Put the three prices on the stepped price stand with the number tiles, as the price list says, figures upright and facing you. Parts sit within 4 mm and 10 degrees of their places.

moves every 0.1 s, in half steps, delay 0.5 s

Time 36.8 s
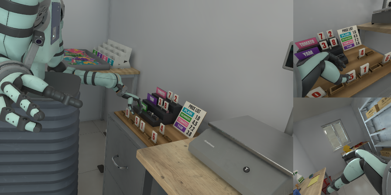C520 R470535327594523474477484404081t513490603i518589604m503590605e454463354 L499621529527584453413500450020t513477604i517444605m503444605e393582548

Lt500497500i500503500m500505500
Lt500497501i500503501m500503500
Lt499497501i500504501m500504500
Lt499496500i500504500m500505500
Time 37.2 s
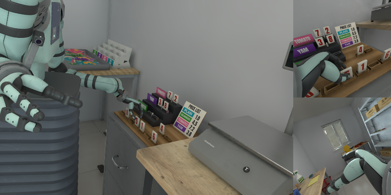C520 R470535327594523474477484404081t513490603i518589604m503590605e454463354 L501628526527584453413500451013t513473604i517447605m503449605e396582545

Lt500494500i500507500
Lt500496499i500504499m500501499
Lt501492497i500504498m501502498
Lt501488495i500506496m501504497
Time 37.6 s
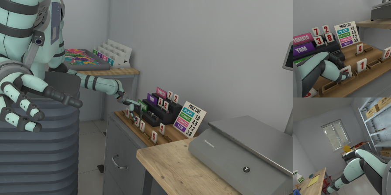C520 R470535327594523474477484404081t513490603i518589604m503590605e454463354 L501629526527584453413500451006t513470605i517450606m503453606e396582545

L499494502t501487495i500506496
L499478502m500505498
L501462503t501489496
L516452512
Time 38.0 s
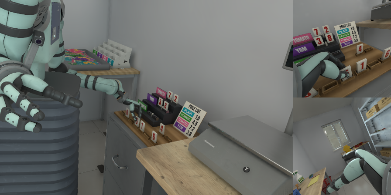C520 R470535327594523474477484404081t513490603i518589604m503590605e454463354 L501629526527584453413500451003t513470605i518454607m503454606e396582545

L536448525
L559456538
L573472546
L573484546
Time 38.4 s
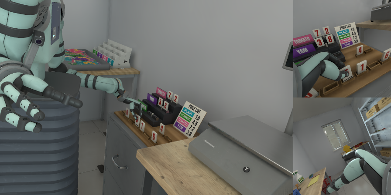C520 R470535327594523474477484404081t513490603i518589604m503590605e454463354 L501625526527584453413500451001t513468604i518454605m503454606e396582545

L560490539
L543494529
L527494520
L513496510
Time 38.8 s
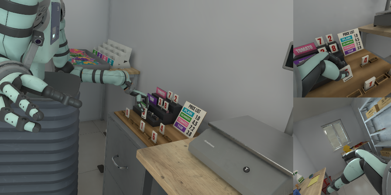C520 R470535327594523474477484404081t513490603i518589604m503590605e454463354 L513616533527584453413500451001t513468604i518454605m503454606e407580551

L502498504
hold
hold
L498504499510506499500
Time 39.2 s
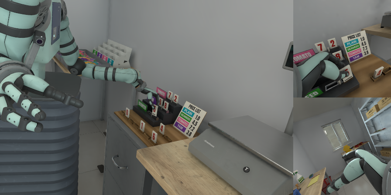C520 R470535327594523474477484404081t513490603i518589604m503590605e454463354 L524615540527584452413500451001t513468604i518454605m503454606e418576555

L498510499517512498500
L498514499512508500500
L497516501t501492498i499505498m500504498
L497516501t500497499i500502499m500501499
L497516501t500501500i500499500m500499500
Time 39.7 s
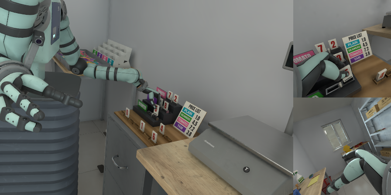C520 R470535327594523474477484404081t513490603i518589604m503590605e454463354 L525616540527584453413501451001t513468604i518454605m503454606e419576555

Lt500501500i500499500m500498500
L499500502t500502500i500498500m500498500
L499498502t500502500i500498500m500497500
Lt500506500i500494500m500493500
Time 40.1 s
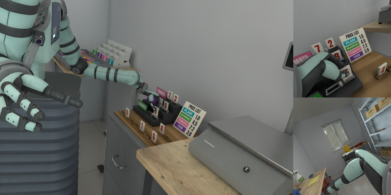C520 R470535327594523474477484404081t513490603i518589604m503590605e454463354 L525620540525587458411504455002t513468605i518454605m503455606e419576554

Lt500507500i500493500m500491500
hold
Lm500496500
hold
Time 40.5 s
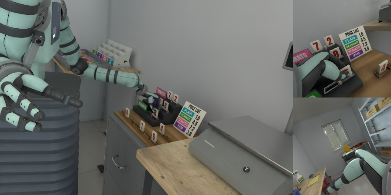C520 R470535327594523474477484404081t513490603i518589604m503590605e454463354 L525622540525587458411504455006t513470605i518452605m503452606e419576554

L497482501
L498462499
L503454483498500499500
L507454460
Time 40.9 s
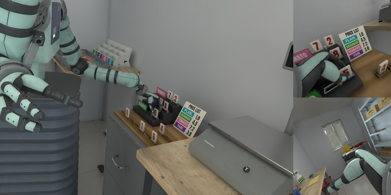C520 R470535327594523474477484404081t513490603i518589604m503590605e454463354 L525622540525587458411504455020t513477605i518445605m503444606e419576554

L513476438494498499500
L518508420491496499500
L517528422491496499500e520510449
L513532434491496499500e517504463
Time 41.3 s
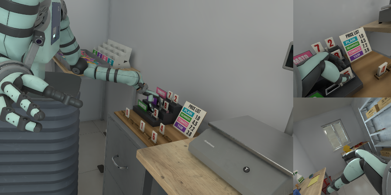C520 R470535327594523474477484404081t513490603i518589604m503590605e454463354 L525617539525587458411504455021t513477605i518444605m503443606e419576554

L507528451492496498500e514500483
L505520468494496499500e513496498
L502512485496498500500e510496503
hold
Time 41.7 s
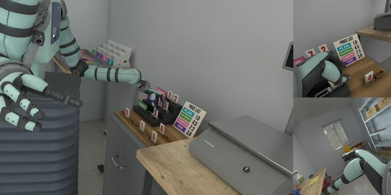C520 R470535327594523474477484404081t513490603i518589604m503590605e454463354 L528615525526585454411502454021t513477605i518444605m503443606e423578544

hold
L502516492t500498500i500501500m500502500e510496499
L506534485t500494500i500505500m500506500e518492497
L507532488500498500500e517494494
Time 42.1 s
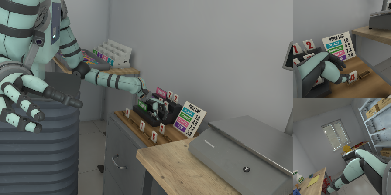C520 R470535327594523474477484404081t513490603i518589604m503590605e454463354 L530621515528583451413500451021t513477605i518444605m503443606e426578542

L503524495t500494500i500505500m500506500e509496492
L498512499t500495500i500505500m500506500
Lt500498499i499501499m500502499
Lt500494498i499504499m500503499
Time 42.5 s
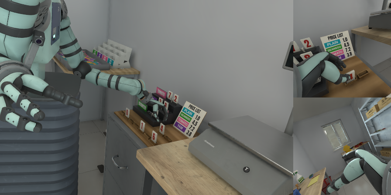C520 R470535327594523474477484404081t513490603i518589604m503590605e454463354 L531624513528582451413500451020t513477605i518445605m503444606e428577542

Lt499495500i500504500m500504500
Lt499498500i500503500m500505500
Lt500500499i500499500m501501500
Lt501495497i500501498m501501498
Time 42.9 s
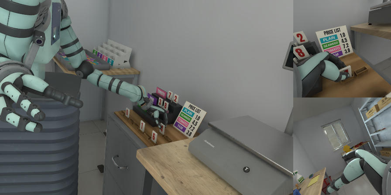C520 R470535327594523474477484404081t513490603i518589604m503590605e454463354 L532629512528582451413500450006t513470605i518451605m503451606e429576541

Lt501490496i500503498m501502498
Li500505498
L499494502m500503498
L499480502
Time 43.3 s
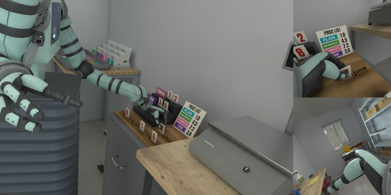C520 R470535327594523474477484404081t513490603i518589604m503590605e454463354 L532629512528582451413500450003t513469605i518453605m503454606e429576541

L498462503m500504498
L493444512
L489432524
L486424536
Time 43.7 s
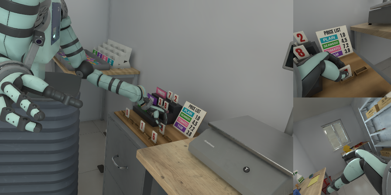C520 R470535327594523474477484404081t513490603i518589604m503590605e454463354 L532629512528582451413500450002t513467603i518452604m504453605e429576541

L482420547
L479424557
L476430562e480484558
L474438568e478478561
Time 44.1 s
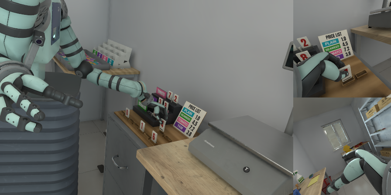C520 R470535327594523474477484404081t513490603i518589604m503590605e454463354 L531620513528582451413500450002t513467603i518452604m504453605e426577544

L471450574
L468474579
L470502580
L476538569
